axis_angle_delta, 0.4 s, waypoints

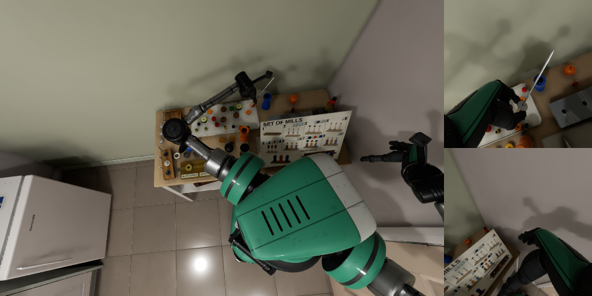R 328 -108 439, 16 52 -84, 87 -47 -13, 96, tips 15 -12 123, 21 106 124, 4 106 125, -13 107 122, -28 104 102. L 416 395 205, -3 -38 -93, -66 -69 30, 1, tips 18 -36 124, 19 -58 125, 7 -45 63, -10 -43 56, -22 -41 51. Base. Camera -104 110 1070, 24 28 -93, 59 -80 -9

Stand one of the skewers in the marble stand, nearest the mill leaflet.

right position: 0.0 0.0 0.0; thumb: 0.0 0.0 0.0
left position: 5.8 -12.7 -4.3; rotation: -0.49 -0.59 -0.64 26.0; gripper: 0.0; thumb: 0.3 -1.7 -0.6; index: 0.0 1.8 -0.7; middle: 0.0 0.0 0.0; ring: 0.0 0.0 0.0; little: 0.1 0.1 0.1
base: 0.0 0.0 0.0
